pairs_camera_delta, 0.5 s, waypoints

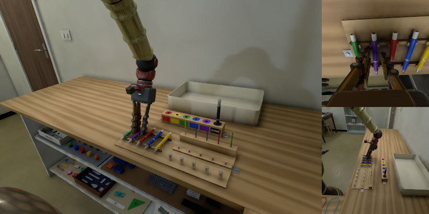R -88 95 746, -12 98 15, 85 18 -50, 24. Base. Camera 436, -7 -90 -44

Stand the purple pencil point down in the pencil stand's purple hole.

position x=+0 y=+2 z=+1 rotation rx=+0.2 ry=+0.0 rz=-0.1 grip=-24 | base forward=+0 left=+0 turn_left=+0.0
